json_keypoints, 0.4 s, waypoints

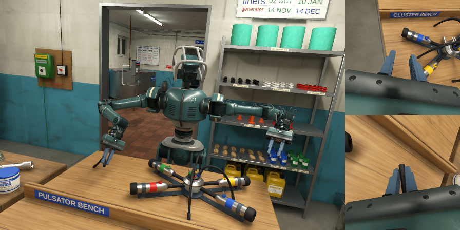R 584 -269 144, 62 -6 -78, 55 -68 49, 13. L 421 503 258, 65 -26 -71, -36 -93 1, 32. Base. Camera 1449 230 633, -95 -21 -24, -23 97 8
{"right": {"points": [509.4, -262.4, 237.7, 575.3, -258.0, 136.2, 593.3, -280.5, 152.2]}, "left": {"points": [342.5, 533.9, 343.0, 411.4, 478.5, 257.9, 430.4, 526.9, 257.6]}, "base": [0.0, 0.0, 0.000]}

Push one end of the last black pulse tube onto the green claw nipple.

{"right": {"points": [481.0, -138.8, 272.5, 537.3, -146.4, 166.4, 553.0, -152.8, 177.0]}, "left": {"points": [342.5, 534.2, 342.8, 411.4, 478.7, 257.7, 430.4, 527.1, 257.4]}}
